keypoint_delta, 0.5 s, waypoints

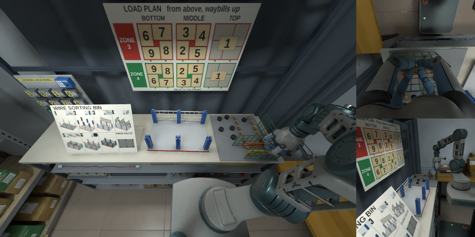R 479 566 273, -5 100 0, -69 -3 72, 16, tips 0 -17 158, 17 0 158, 0 18 157, -18 0 157. Base. Camera 1552, 0 76 65, 100 0 0

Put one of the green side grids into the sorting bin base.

R500500500489500512511501488t500508497i489500496m500491496r509500496
